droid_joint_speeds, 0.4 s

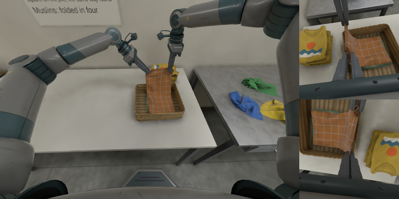R joints 116 19 -122 77 -58 75 -47, 701 -127 208, -1 3 -100, 100 6 -1, 2. L joints 88 30 -81 85 110 -65 -37, 694 11 204, 3 -65 -76, -100 -5 0, 11. Torso joints 653. Base. Head 0 49. Camera 135 0 575, 66 0 -75, 0 -100 0

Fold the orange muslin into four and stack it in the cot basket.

[-0.08, -0.01, -0.02, -0.02, -0.05, -0.07, 0.00, 0.98, -0.06, -0.01, -0.04, -0.05, -0.01, 0.06, -0.08, 0.99, 0.004, 0.000, 0.000, 0.000, 0.00, 0.00]
